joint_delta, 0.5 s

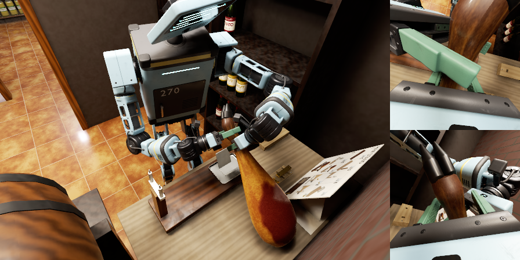R joints 40 3 -34 100 -76 43 -112, 433 122 345, 8 95 30, 69 -27 68, 76. L joints 100 25 -80 75 -66 106 -108, 464 114 284, -47 -17 -87, -29 96 -3, 47. Torso joints 488. Base. Camera 945 -249 942, -66 26 -70, 35 94 1

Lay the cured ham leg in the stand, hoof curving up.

R531458472460471472513500 L504498501488497503493490 B500500500
